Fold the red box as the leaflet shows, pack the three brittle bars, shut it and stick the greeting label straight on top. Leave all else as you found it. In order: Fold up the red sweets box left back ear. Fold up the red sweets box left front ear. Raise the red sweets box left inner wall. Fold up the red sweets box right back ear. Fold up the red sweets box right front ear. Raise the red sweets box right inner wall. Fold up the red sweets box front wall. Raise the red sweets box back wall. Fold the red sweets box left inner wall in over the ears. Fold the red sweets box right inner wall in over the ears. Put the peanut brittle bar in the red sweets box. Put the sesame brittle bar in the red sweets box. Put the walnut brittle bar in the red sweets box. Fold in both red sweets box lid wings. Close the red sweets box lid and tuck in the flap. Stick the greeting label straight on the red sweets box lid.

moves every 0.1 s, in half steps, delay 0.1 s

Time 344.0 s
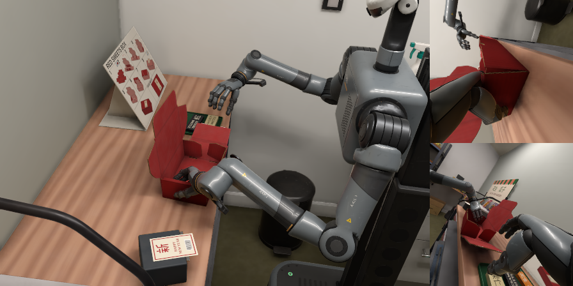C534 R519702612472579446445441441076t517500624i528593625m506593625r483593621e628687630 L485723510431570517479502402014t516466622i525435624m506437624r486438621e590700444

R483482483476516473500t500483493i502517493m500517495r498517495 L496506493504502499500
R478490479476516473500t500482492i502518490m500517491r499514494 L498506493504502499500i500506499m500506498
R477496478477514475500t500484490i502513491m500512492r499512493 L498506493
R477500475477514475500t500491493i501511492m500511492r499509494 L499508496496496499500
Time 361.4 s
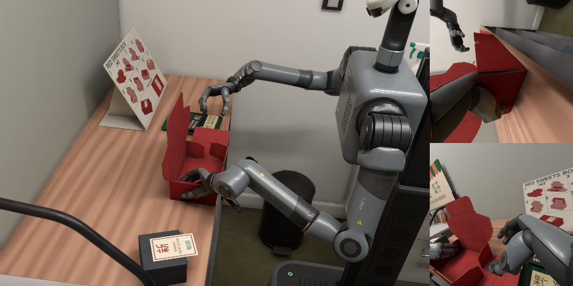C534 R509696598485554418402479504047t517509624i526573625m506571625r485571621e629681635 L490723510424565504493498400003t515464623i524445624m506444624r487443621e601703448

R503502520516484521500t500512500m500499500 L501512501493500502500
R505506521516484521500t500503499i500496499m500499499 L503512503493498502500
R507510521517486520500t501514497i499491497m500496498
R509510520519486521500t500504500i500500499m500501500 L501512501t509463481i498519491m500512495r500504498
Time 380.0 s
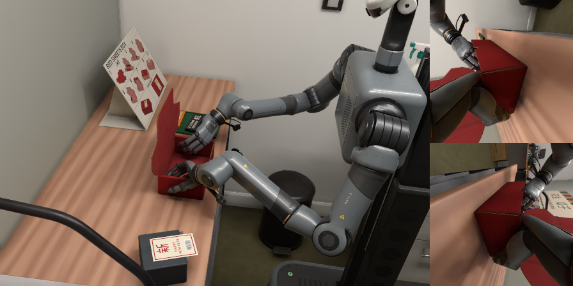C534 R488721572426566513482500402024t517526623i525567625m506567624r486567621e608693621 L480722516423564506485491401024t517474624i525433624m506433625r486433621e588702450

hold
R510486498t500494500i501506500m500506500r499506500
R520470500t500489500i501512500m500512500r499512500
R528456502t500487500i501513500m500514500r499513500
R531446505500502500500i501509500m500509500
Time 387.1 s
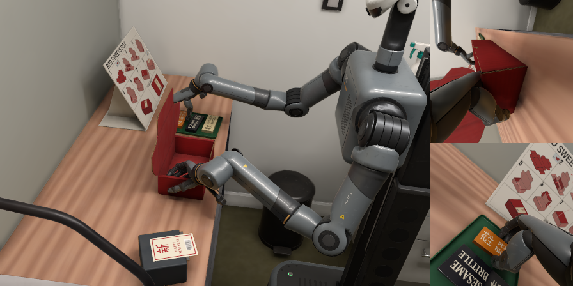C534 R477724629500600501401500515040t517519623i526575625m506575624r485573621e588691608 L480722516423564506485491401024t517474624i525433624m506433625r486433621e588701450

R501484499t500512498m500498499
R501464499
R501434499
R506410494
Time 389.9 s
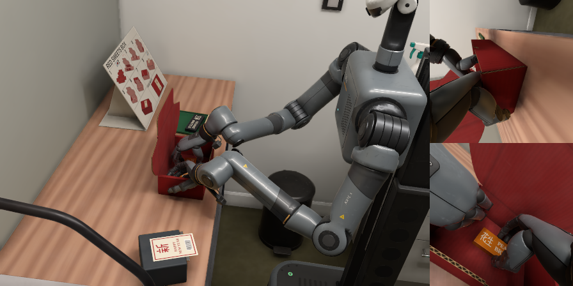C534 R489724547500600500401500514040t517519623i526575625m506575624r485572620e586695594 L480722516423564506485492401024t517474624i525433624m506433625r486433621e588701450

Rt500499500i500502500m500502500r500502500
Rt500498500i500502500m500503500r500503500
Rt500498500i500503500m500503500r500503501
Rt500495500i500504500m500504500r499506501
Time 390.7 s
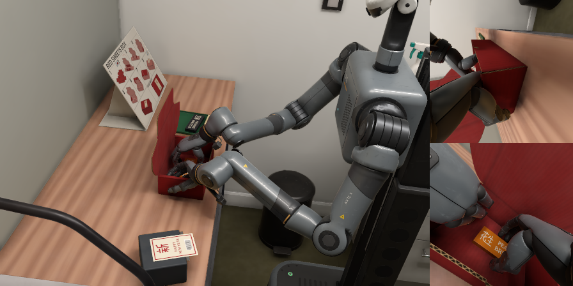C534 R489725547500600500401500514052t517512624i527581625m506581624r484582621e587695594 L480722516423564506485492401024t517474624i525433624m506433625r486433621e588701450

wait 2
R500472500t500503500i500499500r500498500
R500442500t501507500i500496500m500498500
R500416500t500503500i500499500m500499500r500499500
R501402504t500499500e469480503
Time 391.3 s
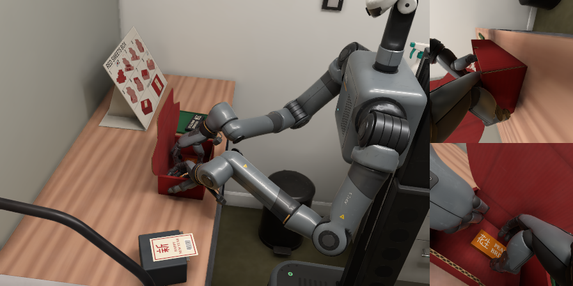C534 R489719547500600500401500514049t517515624i527580625m506581624r484580621e586695594 L480722516423564506485491401024t517474624i525433624m506433625r486433621e588701450

R509410528
R518432556
R527462582500502500500
R531486597501504499500
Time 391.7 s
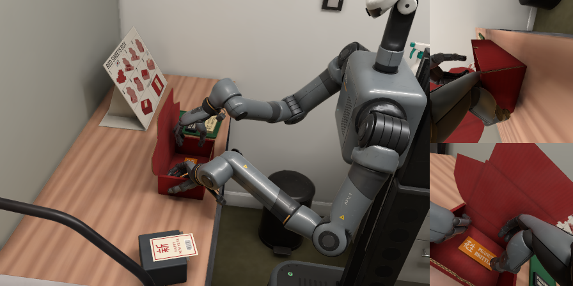C534 R491702551500600500401500514049t517514624i527580625m506580624r484580621e582692597 L480722516423564506485492401024t517474624i525433624m506433625r486433621e588702450

R533500601501506499500
R533502601500506500500
R533500601500506500500
R528500600501506499500
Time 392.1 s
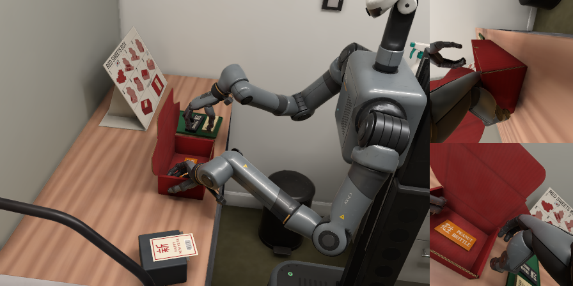C534 R497699572500600500402500517049t517514624i527580625m506580624r484580621e593694608 L480722516423564506485492401024t517474624i525433624m506433625r486433621e588702450

R513508602501506499500
R493514602e527488538
R472522598500504500500e510484532
R456528591500506500500
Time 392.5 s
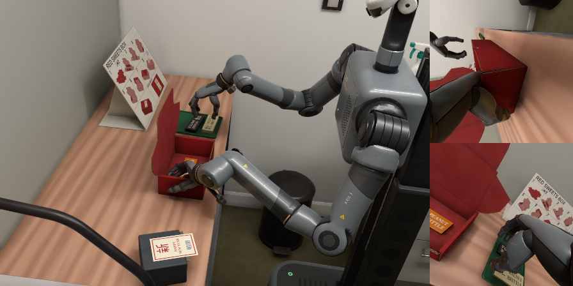C534 R501700598500600500402500521049t517514624i527580625m506580624r484580621e602693616 L480722516423564506485492401024t517474624i525433624m506433625r486433621e588702450

R455544578501506501500
R460556564501506501500
R478560537500506500500
R493552510501506501500
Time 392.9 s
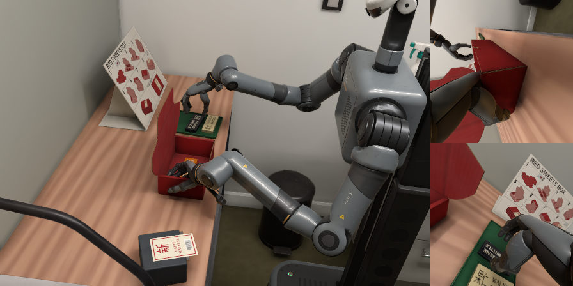C534 R492710615501600500403501525050t517514624i527580625m506580624r484580621e600691619 L480722516423564506485491401024t517474624i525433624m506433625r486433621e588702450

R500532497
hold
hold
hold
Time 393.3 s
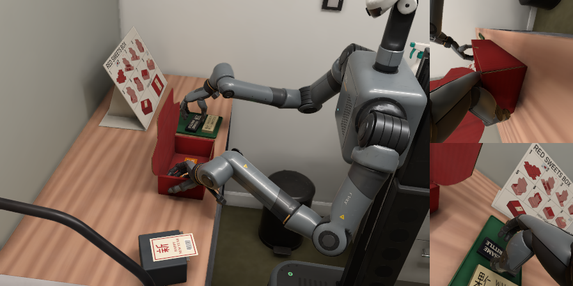C534 R491717617500600500404500528050t517514624i527580625m506580624r484580621e602692618 L480722516423564506485492401024t517474624i525433624m506433625r486433621e588702450

R496512499
R493524496
R493530496
R497528497
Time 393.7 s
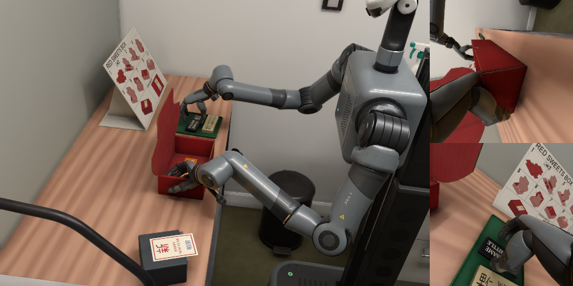C534 R491719617500600501404500528050t517514624i527580625m506580624r484580621e601693617 L480722516423564506485491401024t517474624i525433624m506433625r486433621e588702450

R501522499
R501514499
R500508500
hold
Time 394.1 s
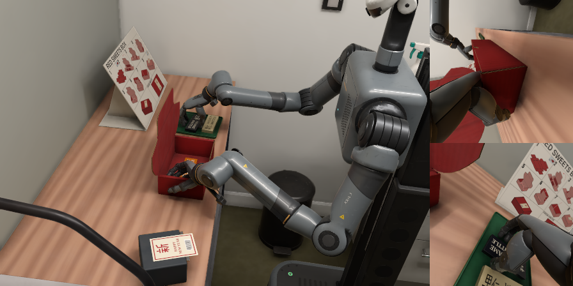C534 R490724616500600501404500528050t517514624i527580625m506580624r484580621e602693616 L480722516423564506485491401024t517474624i525433624m506433625r486433621e588702450

hold
hold
Rt500505500i500495500m500495500r500495500
hold
Ri500495500m500495500r500495500
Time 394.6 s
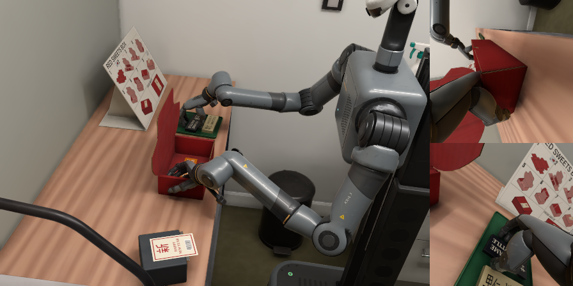C534 R490725616500600501404500528049t517514624i527580625m506580624r484580621e602693616 L480722516423564506485491401024t517474624i525433624m506433625r486433621e588702450

Rt500499500i500499500m500495500r500495500
Rt500501500i500499500m500501500r500495500
Rt500506499i500497499m500500499
Rt501512498i500494499m500499499r500499500
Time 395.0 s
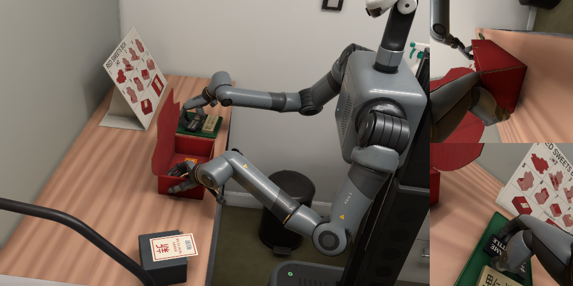C534 R490725616500600501404500528043t517516624i526575625m506574625r485573621e602693616 L480722516423564506485491401024t517474624i525433624m506433625r486433621e588702450

Rt501513498i500494499m500497499r500497499
hold
Ri499493499m500497500
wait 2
R500484500
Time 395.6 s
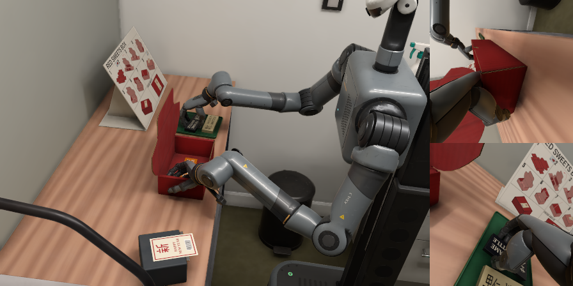C534 R490725616500600501404500528040t517518623i526574624m506574624r485572621e602693616 L480722516423564506485491401024t517474624i525433624m506433625r486433621e588702450

R500464500
R501434499500498500500
R506412491500496500500
R519416471500496500500
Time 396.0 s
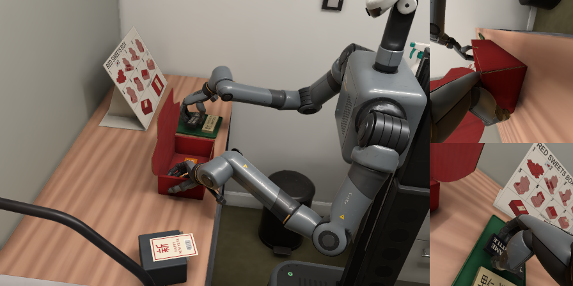C534 R490717616500600501404500527040t517518623i526574624m506574625r485570621e601692617 L480722516423564506485491401024t517474624i525433624m506433625r486433621e588702450

R535434447499494499500
R546454430499494499500
R548470419500496500500
R538482409501496499500
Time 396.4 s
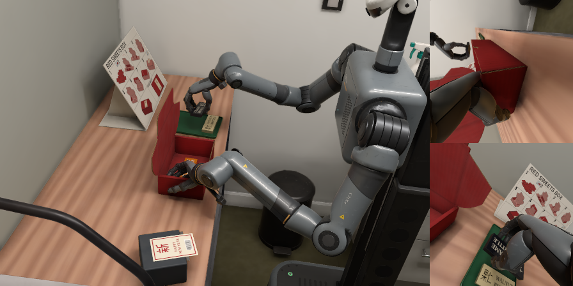C534 R497702606500600500403500524040t517518623i526574624m506574625r485570620e601692617 L480722516423564506485491401024t517474624i525433624m506433625r486433621e588702450

R521486404500494497500e484506479
R499492401499494499500
R479498401500496500500
R472500403500496500500
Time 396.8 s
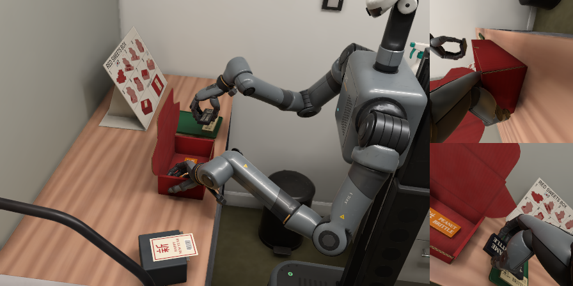C534 R502699585500600500402500520040t517518623i526574624m506574625r485570620e598694612 L480722516423564506485491401024t517474624i525433624m506433625r486433621e588701450

R472500403499494499500m500496499
R472498403499494499500
R472498403500494500500
R472500403
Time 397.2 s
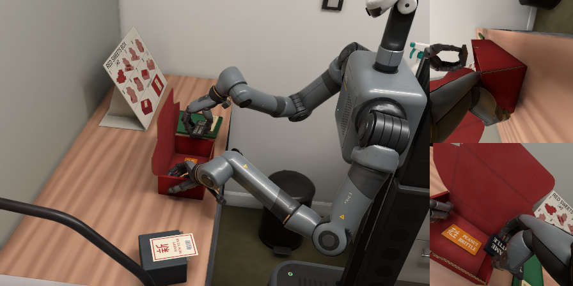C534 R495699564501600500401501517040t517518623i526574624m506574625r485570620e587693602 L480722516423564506485491401024t517474624i525433624m506433625r486433621e588702450

R473508407499498501500
R478536425499498501500e478492471
R485568449e494498492
R493588476r500500501e513510501
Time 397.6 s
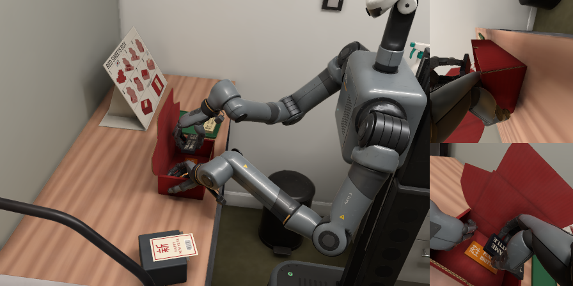C534 R490700546501600500401501515040t517518623i526574624m506574625r485570620e579690592 L480722516423564506485491401024t517474624i525433624m506433625r486433621e588702450

R500592494e524516504
R503570503
R501536501t501509499i500495499m500497499
R501514501t500503500i500498500m500499500
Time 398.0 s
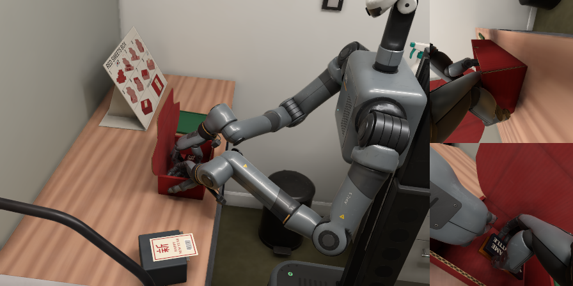C534 R488720541500600500401500514040t517518623i526575625m506574625r485570621e582692592 L480722516423564506485491401024t517474624i525433624m506433625r486433621e588701450

R501510501t500499500i500502500m500501500r500501500
Rt500498500i500502500m500502500r500502500
Rt500497500i500503500m500503500r500503500
Rt500497500i500503500m500503500r500504500
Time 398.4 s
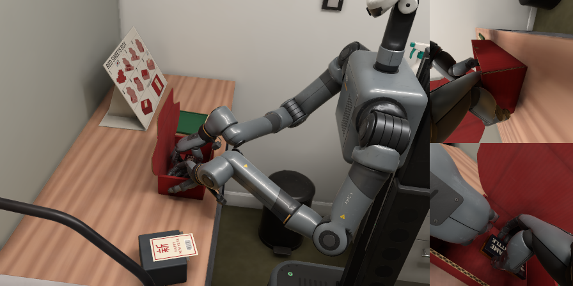C534 R488721541499600500401499514042t517517623i526575624m506575624r485570621e582693592 L480722516423564506485491401024t517474624i525433624m506433625r486433621e588701450

Rt500495500i500505500m500506500r499509501
Rt500497500r499510500
Rr499509500
Rr500504500
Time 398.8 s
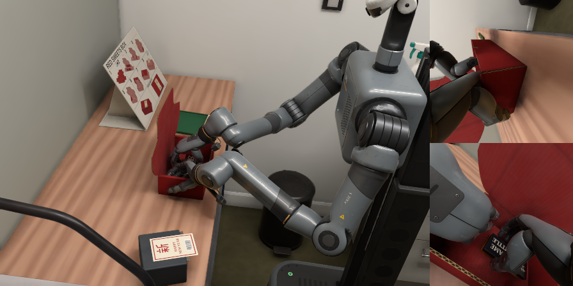C534 R488722541500600500401500514051t517512623i527580624m506580624r485578621e582693592 L480722516423564506485492401024t517474624i525433624m506433625r486433621e588701450

hold
Rr500499500
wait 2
R500474500t500498500i500503500m500502500r500502500
R500444500
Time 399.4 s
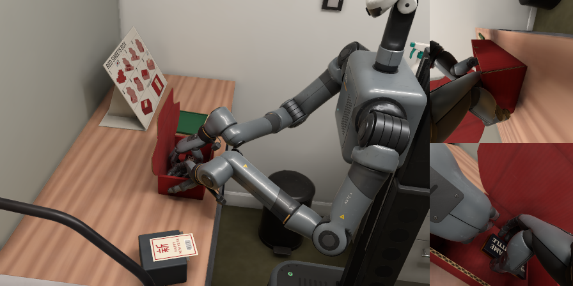C534 R488721541500600500401500514053t517512623i527581624m506582624r484582621e582693592 L480722516423564506485492401024t517474624i525433624m506433625r486433621e588701450

R500420503
R504410510r500501500
R512424537
R521448568
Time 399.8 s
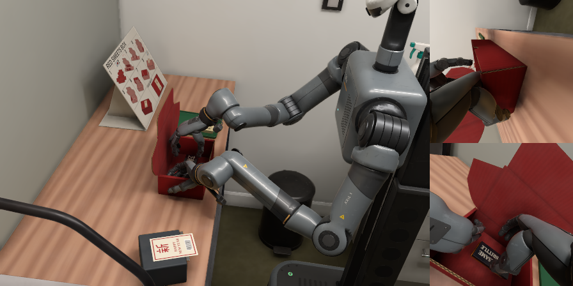C534 R489706542500600500401500514057t517510623i527583624m506583624r484583621e579690592 L480722516423564506485492401024t517474624i525433624m506433625r486433621e588701450

R525474589e528506555
R527492596500502500500e539508560
R528500597
R530500596501502499500
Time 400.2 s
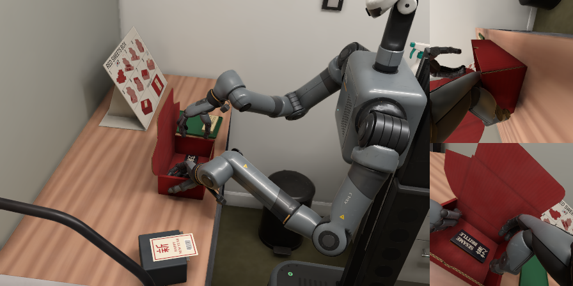C534 R494699560500600500401500515057t517510623i527583624m506583624r484584621e584691603 L480722516423564506485492401024t517474624i525433624m506433625r486433621e588702450

R530500596501504499500
R530502596
R528502597500502500500
R527504599500502500500
